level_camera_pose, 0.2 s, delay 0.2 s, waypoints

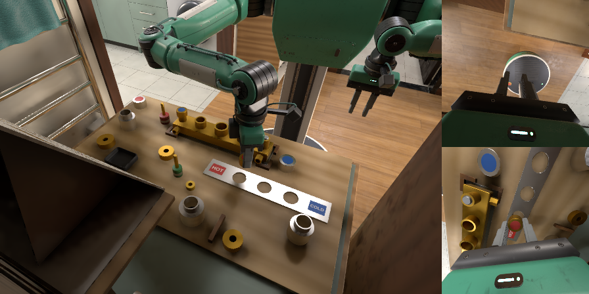R 67 470 445, 0 100 -1, 6 -1 -100, 32. L 400 442 609, 0 100 0, -90 0 43, 26. Camera 560, 1 70 72, 100 -1 0
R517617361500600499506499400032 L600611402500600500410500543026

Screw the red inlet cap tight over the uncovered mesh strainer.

R527612374500600500581500441020 L600611402500600500410500544026
